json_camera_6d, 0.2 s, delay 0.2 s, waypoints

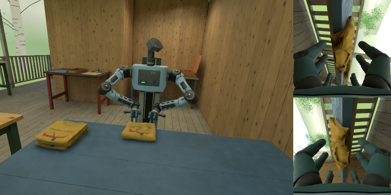R -98 175 1195, 1 46 -89, -3 89 46, 70, tips 18 -43 131, 19 43 131, -19 43 131, -19 -43 131. L 35 186 1182, -26 44 -86, 4 -89 -46, 70, tips 18 43 131, 19 -43 131, -19 -43 131, -19 43 131. Base. Camera 533, 6 -96 -29
{"right": {"position": [-0.098, 0.175, 1.195], "rotation": [-0.999, -0.022, -0.028, -0.033, 0.888, 0.459], "gripper": 0.070, "thumb": [0.018, -0.043, 0.131], "index": [0.019, 0.043, 0.131], "middle": [-0.019, 0.043, 0.131], "ring": [-0.019, -0.043, 0.131]}, "left": {"position": [0.035, 0.186, 1.182], "rotation": [0.965, 0.152, -0.215, 0.037, -0.886, -0.462], "gripper": 0.070, "thumb": [0.018, 0.043, 0.131], "index": [0.019, -0.043, 0.131], "middle": [-0.019, -0.043, 0.131], "ring": [-0.019, 0.043, 0.131]}, "base": [0.000, 0.000, 0.000]}

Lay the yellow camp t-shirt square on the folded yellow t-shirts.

{"right": {"position": [-0.101, 0.185, 1.171], "rotation": [-0.999, -0.027, -0.032, -0.038, 0.902, 0.431], "gripper": 0.070, "thumb": [0.018, -0.043, 0.131], "index": [0.019, 0.042, 0.131], "middle": [-0.019, 0.042, 0.131], "ring": [-0.019, -0.043, 0.131]}, "left": {"position": [0.032, 0.197, 1.158], "rotation": [0.964, 0.149, -0.219, 0.041, -0.901, -0.433], "gripper": 0.070, "thumb": [0.018, 0.043, 0.131], "index": [0.019, -0.042, 0.131], "middle": [-0.019, -0.043, 0.131], "ring": [-0.019, 0.042, 0.131]}, "base": [0.000, 0.000, 0.000]}
